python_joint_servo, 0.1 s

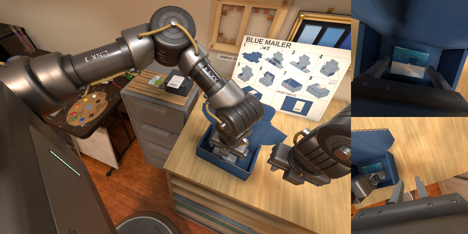R joints 112 25 -119 111 -59 -2 -24, 548 -167 120, 25 8 -96, 31 -95 0, 30. L joints 99 -9 -121 87 -64 -4 24, 540 -1 19, 26 8 -96, 31 -95 1, 101. Torso joints 762. Base. Camera 205 -134 584, 39 52 -76, 77 -63 -3
right.servo_j([1.954, 0.431, -2.079, 1.933, -1.026, -0.038, -0.422])
right.gripper.move(0.030)
left.servo_j([1.734, -0.151, -2.120, 1.520, -1.111, -0.067, 0.422])
left.gripper.move(0.101)
torso.move(0.762)
base.move(0.000, 0.000, 0.000)

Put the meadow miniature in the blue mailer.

right.servo_j([1.953, 0.431, -2.079, 1.935, -1.025, -0.040, -0.420])
left.servo_j([1.807, -0.122, -2.073, 1.596, -1.151, -0.030, 0.456])
torso.move(0.763)
